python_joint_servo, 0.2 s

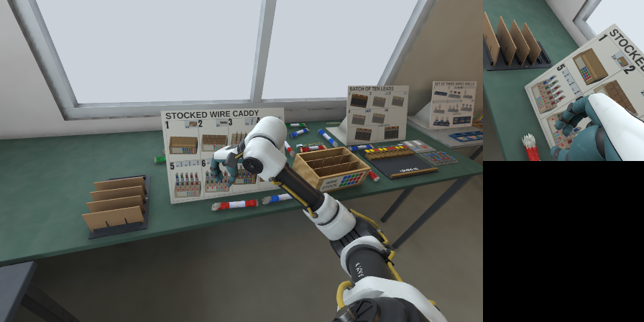R joints 23 54 126 55 -87 20, 490 -342 909, 1 2 -100, 98 20 2, 22, tips 15 28 124, 24 66 125, 7 65 126, -10 40 66, -22 39 59. Torso joints 231. Base. Head -40 32. Camera 132 -60 1338, 57 -55 -61, -64 -76 9
arm.servo_j([0.408, 0.942, 2.195, 0.965, -1.519, 0.343])
arm.gripper.move(0.022)
arm.move_thumb(0.015, 0.028, 0.124)
arm.move_index(0.024, 0.066, 0.125)
arm.move_middle(0.007, 0.065, 0.126)
arm.move_ring(-0.010, 0.040, 0.066)
arm.move_little(-0.022, 0.039, 0.059)
torso.move(0.231)
base.move(0.000, 0.000, 0.000)
head.move(-0.700, 0.551)

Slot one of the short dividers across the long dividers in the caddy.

arm.servo_j([0.396, 0.964, 2.192, 0.979, -1.492, 0.349])
arm.move_little(-0.021, 0.039, 0.059)
base.move(0.002, 0.029, 0.074)
head.move(-0.698, 0.551)
